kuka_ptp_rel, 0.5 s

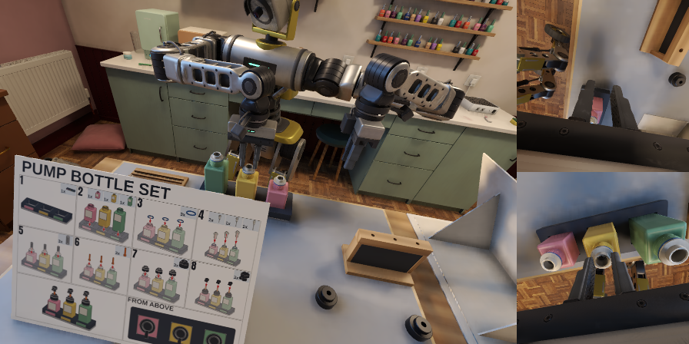R joints 92 -9 -84 77 -90 95 -114, 383 129 167, 0 0 -100, 33 -94 0, 23. L joints 139 89 -119 127 -77 106 -32, 300 359 223, 1 0 -100, 95 33 0, 23. Torso joints 383. Base. Camera 837 343 533, -73 -30 -62, -45 88 11

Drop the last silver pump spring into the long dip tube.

R: PTP_REL {A1 2.24, A2 0.50, A3 1.91, A4 -0.18, A5 1.77, A6 2.05, A7 0.12}
R: GRIP(28.3)
L: PTP_REL {A1 0.01, A2 -0.03, A3 0.00, A4 0.02, A5 0.02, A6 -0.01, A7 0.05}
